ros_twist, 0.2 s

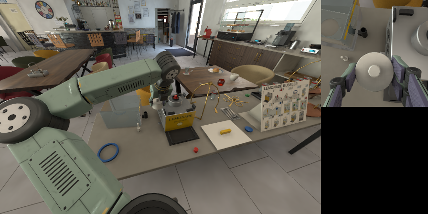R 692 -73 249, 45 7 -89, 15 -99 -1, 54. Base. Camera 241 -14 579, 77 -13 -62, -16 -99 0

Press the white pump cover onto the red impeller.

twist: {linear: {x: 0.095, y: -0.169, z: 0.076}, angular: {x: 0.01, y: 0.00, z: -0.69}}
gripper: {position: 0.045}
cmd_vel: {linear: {x: 0.000, y: 0.000}, angular: {z: 0.00}}
